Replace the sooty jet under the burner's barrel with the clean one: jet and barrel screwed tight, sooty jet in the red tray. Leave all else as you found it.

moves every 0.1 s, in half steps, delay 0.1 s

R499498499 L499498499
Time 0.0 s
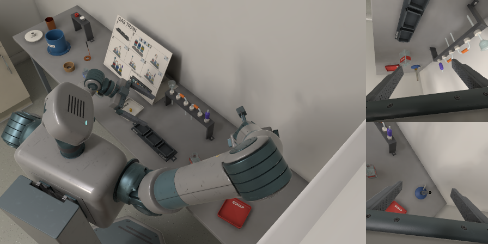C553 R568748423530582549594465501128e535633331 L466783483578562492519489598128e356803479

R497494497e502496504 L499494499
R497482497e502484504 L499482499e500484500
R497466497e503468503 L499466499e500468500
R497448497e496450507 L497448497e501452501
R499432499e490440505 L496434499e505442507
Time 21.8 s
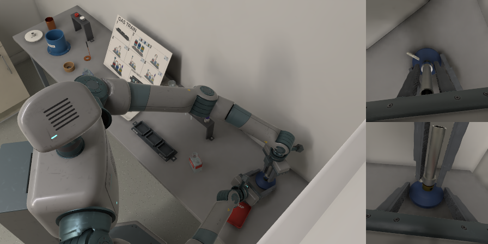C553 R596832428573542554560500420089e500785322 L596824427500600500518500402028e519737459

hold
hold
L497496497500486500500
L497496497500440500500
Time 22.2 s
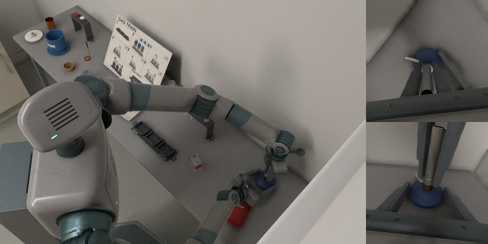C553 R596832428573542554560500420089e500785322 L596824427500600500514500401028e519737459

L497496497500396500500
L497496497500368500500
L497496497500356500500e498518482
L498496496500352500500
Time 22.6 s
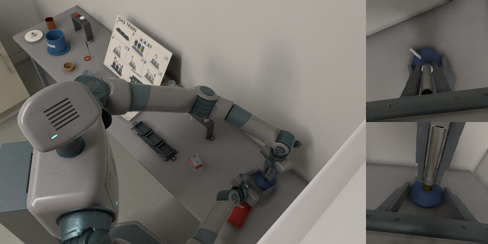C553 R596832428573542554560500420089e500785322 L595824427500600500577500436028e518738459

L498496496500348500500
L498496496500346500500
L500496494500344500500
L500496494500342500500
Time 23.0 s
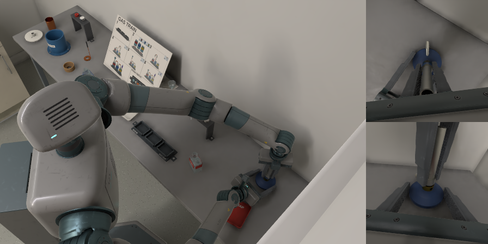C553 R596832428573542554560500420089e500785322 L595824427499600500599500516028e517741458

L501496496501342499500e496522478
R496500499 L501496496500342497500
L501496496500342497500
L503496497500340497500
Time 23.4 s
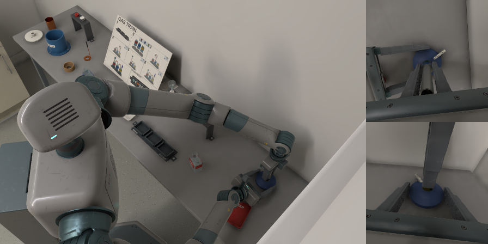C553 R596832428573542554560500420089e500785322 L595824427499600500550500586028e516745456

L503496497500340497500
L503496497501340499500
L504496498501340499500
L503496500503342497500e496520472
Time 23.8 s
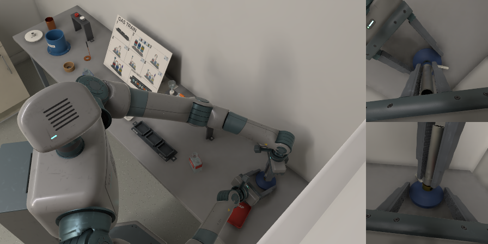C553 R597832428573542554560500420089e500785322 L595824426499600500465500594028e515748454

L503496500503342497500
L503496500503342497500
L501496501503340497500
L501496501501340499500
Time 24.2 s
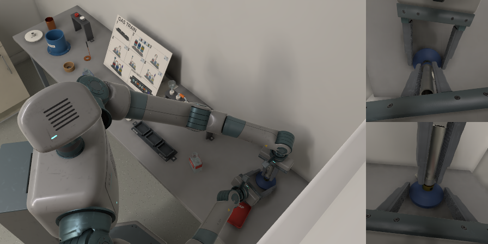C553 R597832428573542554560500420089e500785322 L595824426500600500405500532028e513752450

L500496503501340499500e497518465
L500496503501342499500
L499496501501350499500
L499496501501390499500
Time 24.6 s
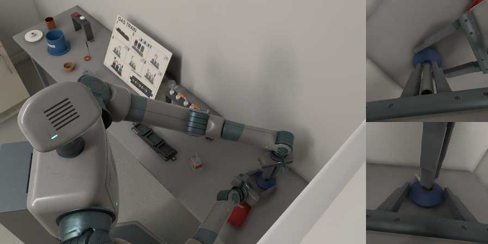C553 R596832428573542554560500420089e500785322 L595824426500600500414500449028e512755446

L499496501500436500500
hold
hold
hold
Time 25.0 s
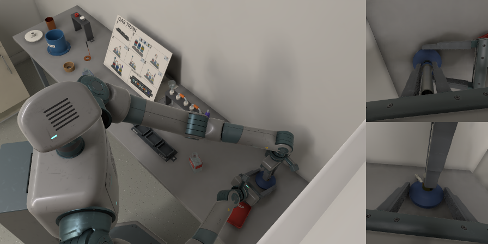C553 R596832428573542554560500420089e500785322 L595824426500600500425500434028e512756444

hold
L497496500501502499510
L497496500501502499509
hold
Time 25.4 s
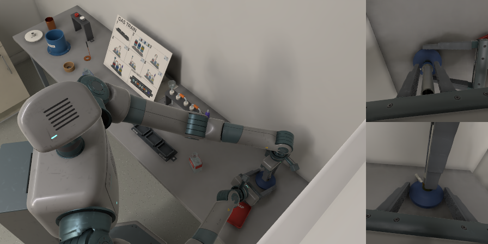C553 R596832428573542554560500420089e500785322 L596823427500600500425500434037e512756444

hold
L499498499501526501500
L499498499501572501500
L499498499500612500500
